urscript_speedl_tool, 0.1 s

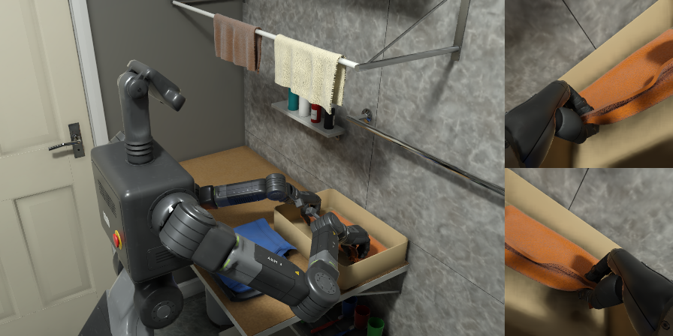R 312 958 1253, 15 97 20, 84 -23 49, 6, tips 15 30 126, 21 51 126, 4 51 126, -13 48 122, -27 49 109. L 207 958 1432, 22 97 8, -84 23 -49, 6, tips 13 -28 125, 21 -49 125, 3 -49 125, -13 -46 121, -27 -85 110. Base. Camera 1806, 0 46 89, 100 1 0

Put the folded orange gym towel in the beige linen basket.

speedl(in_tool([0.000, 0.000, 0.000, 0.00, 0.00, 0.00]), a=5) # right
rq_move(255) # right
set_thumb([0.000, 0.000, 0.000]) # right
set_index([0.000, 0.000, 0.000]) # right
set_middle([0.000, 0.000, 0.000]) # right
set_ring([0.000, 0.000, 0.000]) # right
set_little([0.000, 0.000, 0.000]) # right
speedl(in_tool([0.000, 0.000, 0.000, 0.00, 0.00, 0.00]), a=5) # left
rq_move(255) # left
set_thumb([0.000, 0.000, 0.000]) # left
set_index([0.000, 0.000, 0.000]) # left
set_middle([0.000, 0.000, 0.000]) # left
set_ring([0.000, 0.000, 0.000]) # left
set_little([0.000, 0.000, 0.000]) # left
set_base([0.000, 0.000, 0.00])
